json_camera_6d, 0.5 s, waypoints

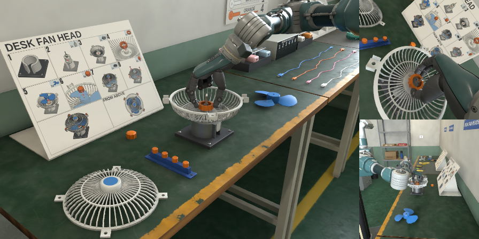R 71 -46 976, -2 90 43, -99 -7 11, 34, tips 14 21 124, 24 70 125, 6 70 125, -10 42 56, -22 42 51. Base. Camera 478, 2 -90 -43
{"arm": {"position": [0.071, -0.046, 0.976], "rotation": [-0.133, 0.422, -0.897, -0.991, -0.075, 0.111], "gripper": 0.034, "thumb": [0.014, 0.021, 0.124], "index": [0.024, 0.070, 0.125], "middle": [0.006, 0.070, 0.125], "ring": [-0.010, 0.042, 0.056], "little": [-0.022, 0.042, 0.051]}, "base": [0.000, 0.000, 0.000]}

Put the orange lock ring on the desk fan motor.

{"arm": {"position": [0.070, -0.045, 0.976], "rotation": [-0.915, 0.155, -0.373, -0.404, -0.396, 0.825], "gripper": 0.020, "thumb": [0.017, 0.038, 0.120], "index": [0.023, 0.061, 0.123], "middle": [0.006, 0.062, 0.123], "ring": [-0.010, 0.042, 0.057], "little": [-0.022, 0.042, 0.051]}, "base": [0.000, 0.000, 0.000]}
